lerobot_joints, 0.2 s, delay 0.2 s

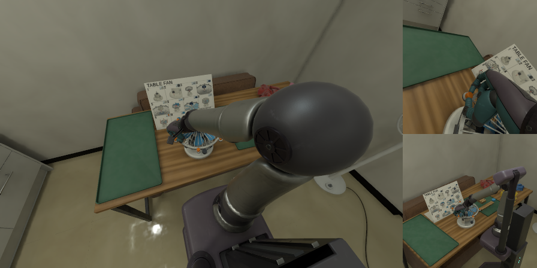R joints 17 2 28 129 46 19 -63, 423 133 163, 3 2 -100, 83 56 3, 5, tips 18 33 107, 18 60 109, 7 45 63, -10 43 56, -22 42 51. Torso joints 628. Base. Camera 13 132 707, 59 -18 -79, -30 -95 0
{"j1.pos": 16.5, "j2.pos": 1.7, "j3.pos": 27.9, "j4.pos": 128.8, "j5.pos": 46.3, "j6.pos": 18.7, "j7.pos": -63.4, "grip.pos": 5, "thumb_x.pos": 17.8, "thumb_y.pos": 32.9, "thumb_z.pos": 106.6, "index_x.pos": 18.0, "index_y.pos": 59.7, "index_z.pos": 109.0, "middle_x.pos": 6.7, "middle_y.pos": 45.4, "middle_z.pos": 63.1, "ring_x.pos": -10.4, "ring_y.pos": 42.8, "ring_z.pos": 56.0, "little_x.pos": -22.0, "little_y.pos": 41.6, "little_z.pos": 51.0, "t1.pos": 628.3, "forward.pos": 0.0, "left.pos": 0.0, "turn_left.pos": 0.0}

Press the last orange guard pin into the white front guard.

{"j1.pos": 18.7, "j2.pos": -4.2, "j3.pos": 24.6, "j4.pos": 125.0, "j5.pos": 40.7, "j6.pos": 29.4, "j7.pos": -58.6, "grip.pos": 37, "thumb_x.pos": 15.6, "thumb_y.pos": 13.5, "thumb_z.pos": 109.2, "index_x.pos": 15.4, "index_y.pos": 80.2, "index_z.pos": 109.7, "middle_x.pos": 6.7, "middle_y.pos": 44.4, "middle_z.pos": 69.1, "ring_x.pos": -10.4, "ring_y.pos": 41.8, "ring_z.pos": 60.0, "little_x.pos": -21.1, "little_y.pos": 39.4, "little_z.pos": 56.2, "t1.pos": 628.4, "forward.pos": 0.1, "left.pos": 0.0, "turn_left.pos": 0.0}
